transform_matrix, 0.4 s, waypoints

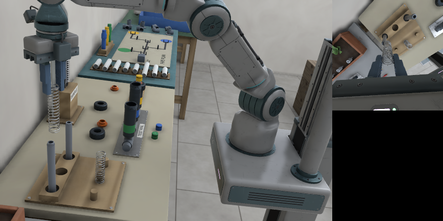R 626 258 1130, 0 0 -100, -59 -81 0, 25. Camera 390 1003 1469, -3 -90 -44, -99 -2 12
matrix: 0.806 -0.592 -0.005 0.626 -0.592 -0.806 -0.001 0.258 -0.003 0.004 -1.000 1.130; gripper: 0.025

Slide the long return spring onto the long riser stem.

matrix: 0.806 -0.592 -0.002 0.637 -0.592 -0.806 0.003 0.273 -0.004 -0.001 -1.000 1.128; gripper: 0.019
